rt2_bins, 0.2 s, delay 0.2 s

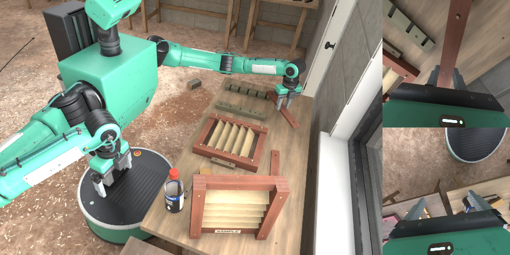R 313 -339 205, 0 0 -100, 0 100 0, 110. L 670 432 97, 1 0 -100, 76 64 1, 34. Base. Camera 717 -672 859, -32 67 -67, 89 46 4

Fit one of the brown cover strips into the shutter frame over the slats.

0 128 128 128 128 128 128 0 110 111 128 128 127 156 200 128 128 128
